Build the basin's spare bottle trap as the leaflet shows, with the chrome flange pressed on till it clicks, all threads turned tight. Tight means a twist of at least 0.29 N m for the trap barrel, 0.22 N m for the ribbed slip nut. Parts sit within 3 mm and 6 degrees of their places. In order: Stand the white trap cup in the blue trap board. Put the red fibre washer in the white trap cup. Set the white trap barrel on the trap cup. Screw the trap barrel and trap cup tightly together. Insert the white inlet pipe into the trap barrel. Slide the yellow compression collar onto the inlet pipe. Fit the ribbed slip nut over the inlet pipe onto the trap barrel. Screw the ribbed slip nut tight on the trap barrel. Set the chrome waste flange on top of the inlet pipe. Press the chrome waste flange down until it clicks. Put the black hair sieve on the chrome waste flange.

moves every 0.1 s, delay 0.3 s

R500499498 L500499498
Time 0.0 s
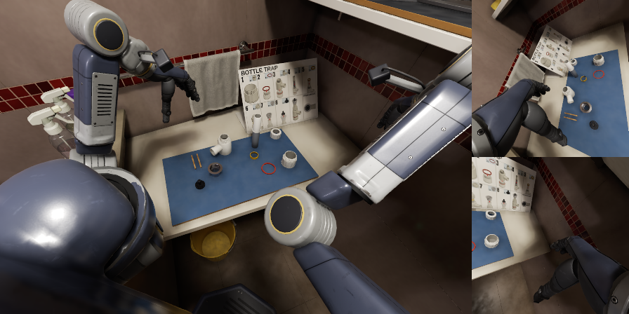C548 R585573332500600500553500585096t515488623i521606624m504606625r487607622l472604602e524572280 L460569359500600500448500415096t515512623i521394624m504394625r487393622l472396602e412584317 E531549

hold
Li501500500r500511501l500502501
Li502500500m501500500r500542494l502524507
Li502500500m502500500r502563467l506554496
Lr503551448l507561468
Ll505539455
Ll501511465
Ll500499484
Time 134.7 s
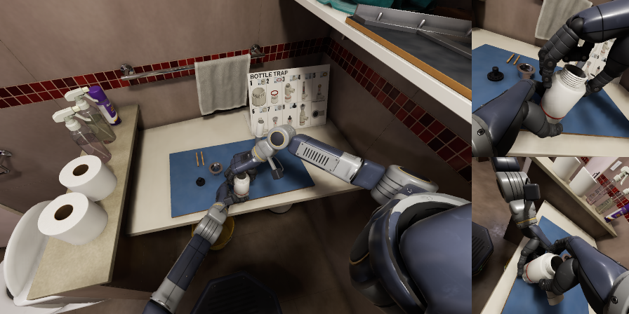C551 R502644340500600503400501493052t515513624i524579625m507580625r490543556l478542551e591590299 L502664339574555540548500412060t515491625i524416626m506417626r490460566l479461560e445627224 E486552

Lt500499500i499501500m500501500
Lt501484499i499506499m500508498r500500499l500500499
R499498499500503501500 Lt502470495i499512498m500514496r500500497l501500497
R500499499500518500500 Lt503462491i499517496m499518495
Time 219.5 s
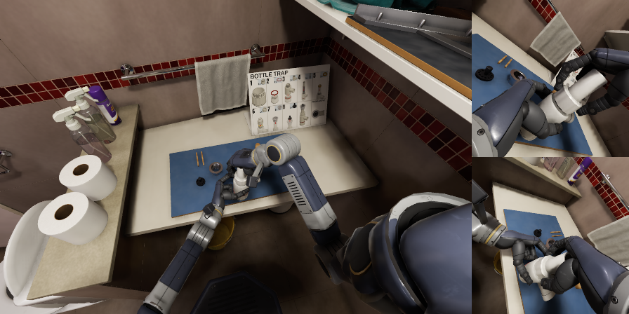C551 R502635338503600502416502555047t511515624i525575626m507578625r489543556l478541551e560624271 L502650340588514546547500412051t515490624i524425626m506423625r490457556l478458551e442627223 E486552

R500478499t502487500i499516500m500515500r500499504
R500467499t502490500i499512500m500510500r501498507l501498506
R499459499i500505500l501499504
R498455499500502500500t501499500r500501503l500500502
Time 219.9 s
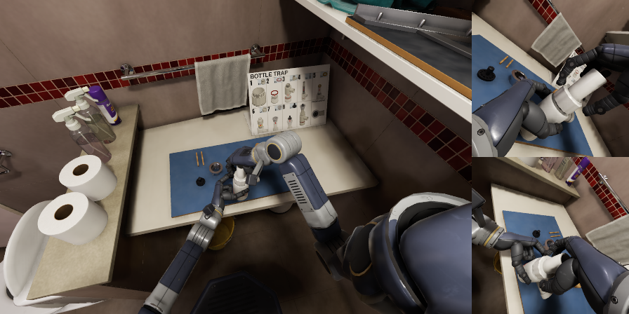C551 R502632338504600502417502556060t513509624i524584626m506584625r489542558l478541552e560624273 L502650339587514547548500412051t515490624i524425626m506423625r490457556l478458551e443627222 E486552

R482466499500511500500r500500502l500500502
R462484499500521500500r500500502e483486531
R455503502500527501500r500499503e475493520
R458518506501531502500r500499501l501500502e472500509
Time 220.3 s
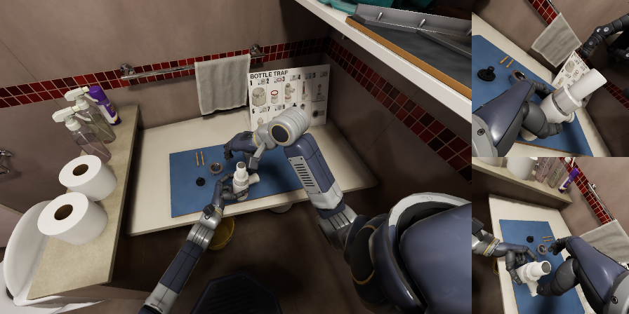C551 R500614338503600503419501559076t514501624i524592626m507592625r490541563l478540557e563617287 L501650339587514547548500412051t515490624i524425626m506423625r490457556l478458551e443627222 E486552

R467528511501532502500r500499501e474503502
R478533517501532501500e477502499
R486535521500532501500
R490536523500533501500
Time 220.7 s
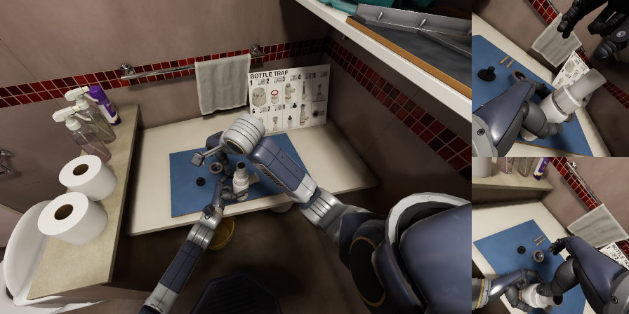C551 R482617341503600501451500587076t515501624i524592626m507592625r490540566l479539559e554613297 L502650339587514547548500412051t516490624i524425626m506424625r490457556l478458551e443627222 E486552

R494537526501533501500
R496538528501532501500
R499540529500530501500
R501539530500526501500
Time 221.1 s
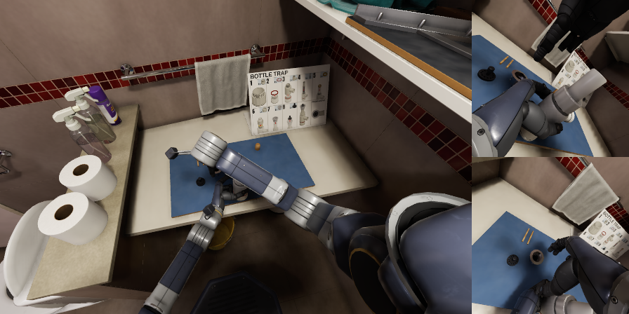C551 R476633351502600500499500600076t515501624i524592626m507592625r490540566l479539560e544614297 L502650339587514547548500412051t516490624i524425626m506424625r490457556l478458551e443627222 E486552

R501529523501518501500
R501517513501509501500
R502507505500504501500
R501502500500501500500
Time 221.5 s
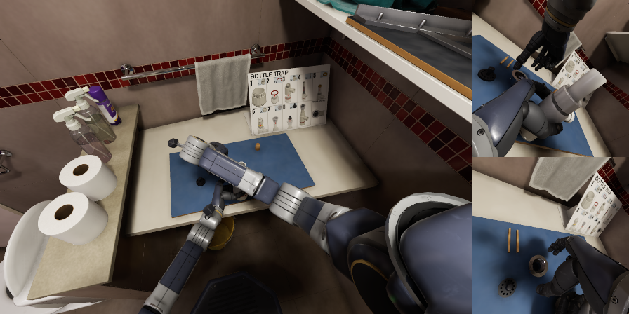C551 R475650364500600499540500592076t515501624i524592626m507592625r490540566l479539560e533611300 L502650339587514547548500412051t516490624i524425626m506424625r490457556l478458551e443627221 E486552

hold
R500499499
hold
R501499499
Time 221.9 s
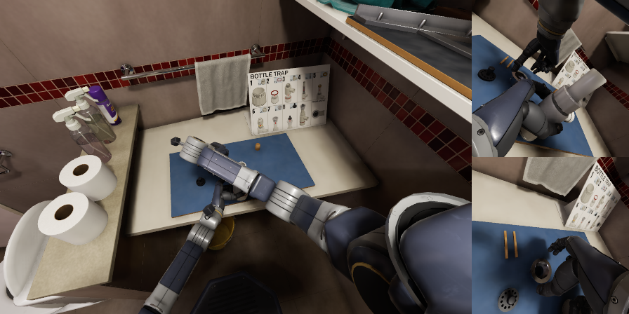C551 R475653366500600500545500589076t515501624i524592626m507592625r490540566l479539560e531610301 L502650339587514547548500412051t516490624i524425626m506424625r490457556l478458551e443627221 E486552

R501503499
R501512498e502501500
R501520497e502502498
R501524498e500503496
R500523498e499502496
R500518499
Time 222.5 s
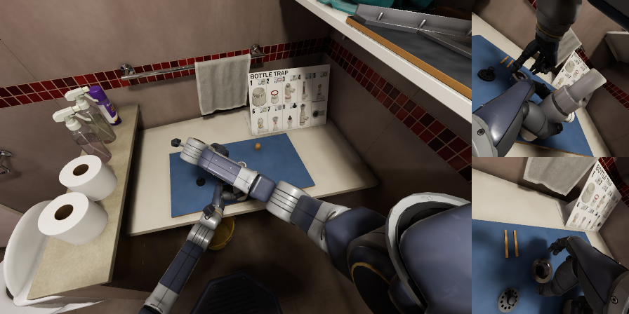C551 R475655366500600500544500590076t515501624i524592626m507592625r490540566l479539560e531610301 L502650339587514547548500412051t516490624i524425626m506424625r490457556l478458551e443627221 E486552

R501511499
R501504499
hold
R500499499
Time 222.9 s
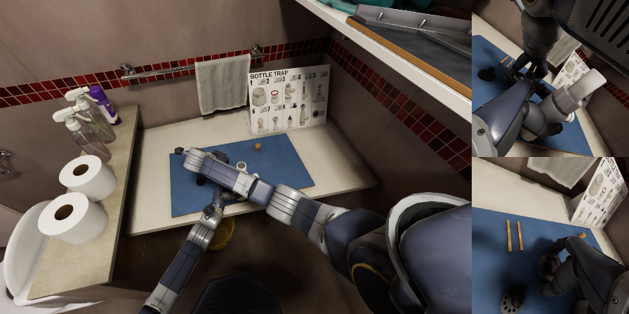C551 R476665366500600500544500590076t515501624i524592626m507592625r490540566l479539560e531611299 L502650339587514547548500412051t516490624i524425626m506424625r490457556l478458551e443627221 E486552

hold
Rt500505500i500498500m500495500
hold
Rm500495500
Rt500504500i500498500m500495500
Rt500504500m500495500
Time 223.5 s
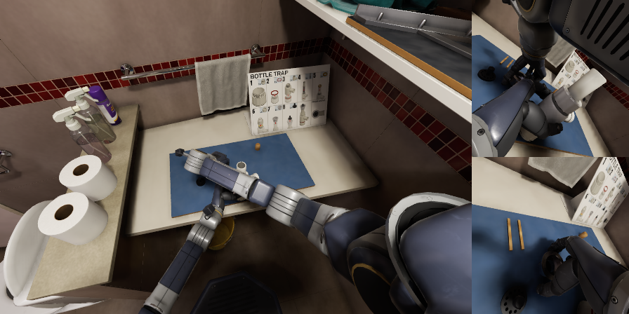C551 R476667366500600500544500590074t515502624i524592626m506591625r490540566l479539560e531611299 L502650339587514547548500412051t516490624i524425626m506424625r490457556l478458551e443627221 E486552

Rt500504500i500498500m500495500
Rt500504500i500497500m500495500
Rt500504500m500495500
Rt500504500m500495500
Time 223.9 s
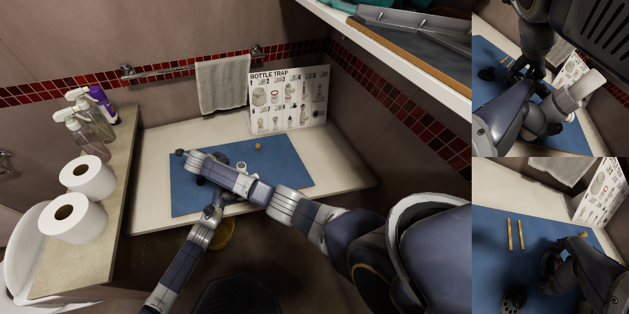C551 R476667366500600500544500590064t515508624i524589626m506584625r490540566l479539560e531611299 L502650339587514547548500412051t516490624i524425626m506424625r490457556l478458551e443627221 E486552

Rt500504500i500497500m500495500
Rt500504500m500495500
Rt500504500i500497500m500495500
Rt500504500i500497500m500495500
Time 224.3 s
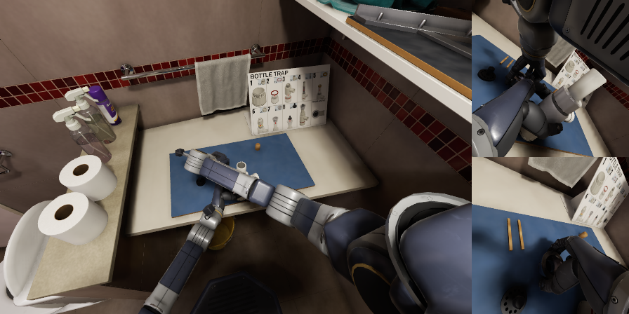C551 R476667366500600500544500590055t515512624i524586626m506578626r490540566l479539560e531611299 L502650339587514547548500412051t516490624i524425626m506424625r490457556l478458551e443627221 E486552

Rt500504500i500496500m500495500
Rt500499500i500496500m500494500
Ri500495500m500500499
Ri500494499
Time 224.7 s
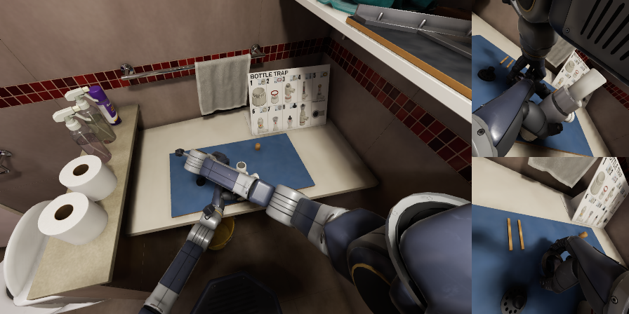C551 R476667366500600500544500590046t515517624i524583626m506572626r490540566l479539560e531611299 L502650339587514547548500412051t516490624i524425626m506424625r490457556l478458551e443627221 E486552

Ri500494500
Ri500494500
Ri500495500
Ri500494500
